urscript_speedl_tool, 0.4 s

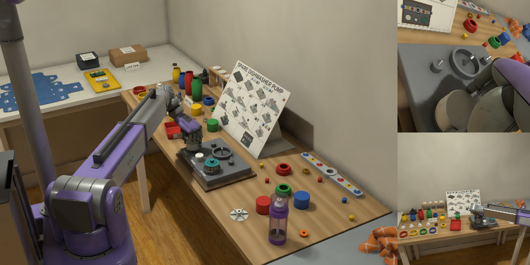R -65 937 1543, 0 100 1, 88 1 -47, 27, tips 15 13 122, 15 77 123, 7 33 70, -8 29 65, -17 31 57. Base. Camera 1856, -2 50 87, 100 5 0

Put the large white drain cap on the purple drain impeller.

speedl(in_tool([0.001, 0.000, 0.020, 0.00, 0.00, 0.00]), a=5)
rq_move(223)
set_thumb([0.000, 0.000, 0.000])
set_index([0.000, 0.000, 0.000])
set_middle([0.000, 0.000, 0.000])
set_ring([0.000, 0.000, 0.000])
set_little([0.000, 0.000, 0.000])
set_base([0.000, 0.000, 0.000])
